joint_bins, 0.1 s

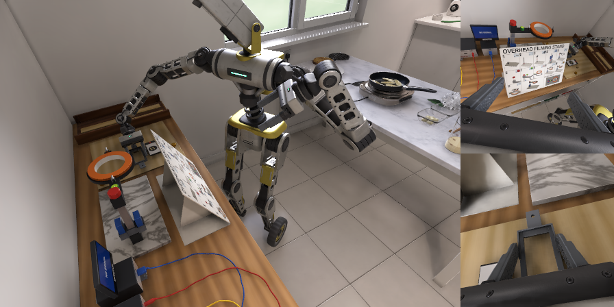R joints 41 68 -76 59 -31 58 -111, 425 -422 46, 30 67 -68, 91 -41 0, 65. L joints 23 61 25 131 -67 92 -2, 328 236 446, 40 -70 -59, -84 -54 8, 110. Torso joints 476. Base. Camera 910 570 849, -60 -48 -64, -59 80 -5

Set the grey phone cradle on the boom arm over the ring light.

137 134 129 139 121 131 140 133 128 128 128 128 128 128 128 255 128 128 128 128
